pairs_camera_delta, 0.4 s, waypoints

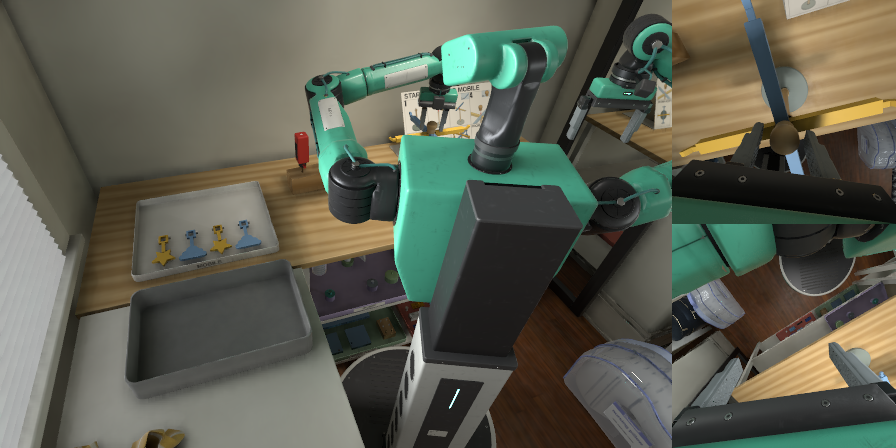R 601 -204 892, -2 75 66, -100 -7 5, 110. L 312 -318 1274, -3 75 66, 99 9 -7, 51. Base. Camera 890, 2 -75 -66

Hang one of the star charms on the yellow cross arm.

R: position x=+0 y=+0 z=+0 | L: position x=+1 y=-5 z=-4 rotation rx=+0.0 ry=-0.2 rz=-0.2 | base forward=+0 left=+0 turn_left=+0.0
